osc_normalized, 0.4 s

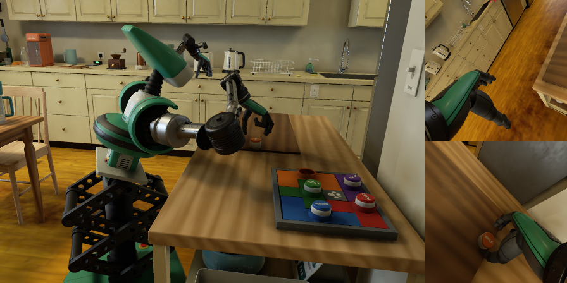R 485 -211 932, 0 -1 -100, 95 -31 0, 64, tips 15 7 124, 23 86 126, 7 86 125, -10 40 66, -22 39 60. L 510 510 1057, 0 0 -100, -87 -49 0, 96, tips 15 12 123, 21 -106 124, 4 -106 125, -12 -107 122, -28 -104 102. Base. Camera -78 -1268 1284, 33 89 -32, 94 -34 2

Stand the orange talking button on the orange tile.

[0.009, -0.001, -0.045, -0.001, 0.001, -0.014, -0.32, 0.000, 0.000, 0.000, 0.000, 0.000, 0.000, 0.000, 0.000, 0.000, 0.000, 0.000, 0.000, 0.000, 0.000, 0.000, 0.000, 0.000, 0.000, 0.000, 0.000, 0.000, -1.00, 0.000, 0.000, 0.000, 0.000, 0.000, 0.000, 0.000, 0.000, 0.000, 0.000, 0.000, 0.000, 0.000, 0.000, 0.000, 0.000, 0.000, 0.000]
